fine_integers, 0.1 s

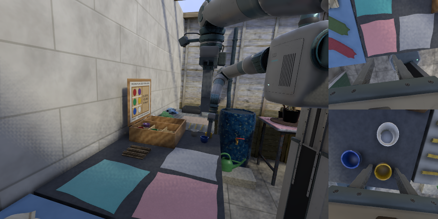R 298 -402 24, 5 -1 -100, -27 -96 0, 71. L 481 219 329, 0 0 -100, -27 -96 0, 59. Base. Camera 597 725 409, 2 -98 -19, -100 -3 4
29765,-40215,2377,31041,-4234,831,7113,48131,21944,32906,31099,-4296,-63,5925,0,0,0

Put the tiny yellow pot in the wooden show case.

29813,-40247,2401,31041,-4238,841,6713,48125,21939,32907,31100,-4296,-66,5925,3,0,4
